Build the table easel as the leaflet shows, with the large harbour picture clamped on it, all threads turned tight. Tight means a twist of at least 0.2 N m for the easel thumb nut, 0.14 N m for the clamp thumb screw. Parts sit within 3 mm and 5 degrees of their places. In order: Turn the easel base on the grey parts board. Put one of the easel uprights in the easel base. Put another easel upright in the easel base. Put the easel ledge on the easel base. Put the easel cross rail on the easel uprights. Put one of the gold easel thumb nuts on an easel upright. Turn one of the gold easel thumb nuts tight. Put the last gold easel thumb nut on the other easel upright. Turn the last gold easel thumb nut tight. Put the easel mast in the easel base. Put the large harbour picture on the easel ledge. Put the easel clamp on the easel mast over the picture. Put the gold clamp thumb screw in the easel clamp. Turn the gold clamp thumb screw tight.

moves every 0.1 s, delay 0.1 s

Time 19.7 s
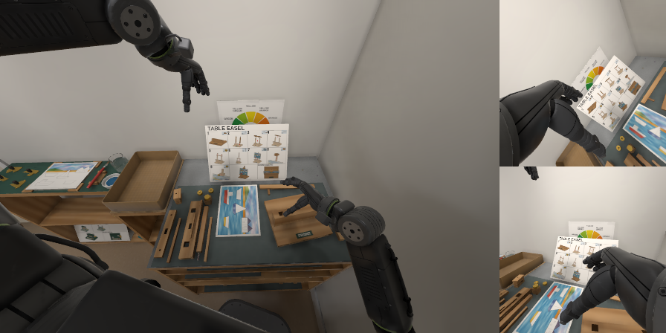C548 R529609319430568521503474597081t513490603i518589604m503590605r489590602l476588586e578626227 L468549355500600500471500404080t513510603i518411604m503410605r489410602l476412586e403509286 E517546

B485546500
B488535500
B493521500
hold
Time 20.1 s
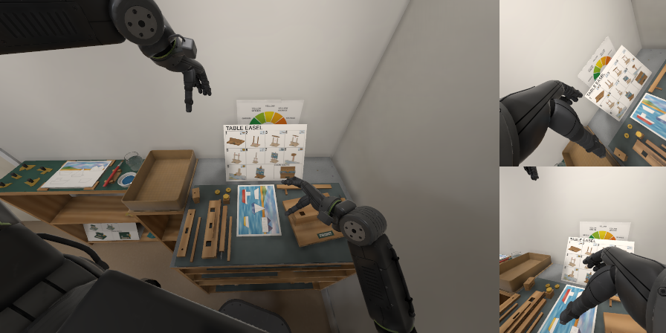C548 R531609320430569521503474597081t513490603i518589604m503590605r489590602l476588586e581626227 L470550355500600500471500404080t513510603i518411604m503410605r489410602l476412586e406508286 E517546

hold
hold
hold
hold
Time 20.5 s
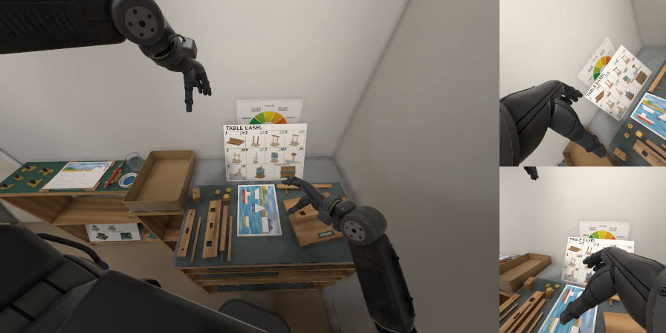C548 R529609320430568521503474597081t513490603i518589604m503590605r489590602l476588586e577626227 L469549355500600500471500404080t513510603i518411604m503410605r489410602l476412586e402509286 E517546

hold
hold
hold
hold
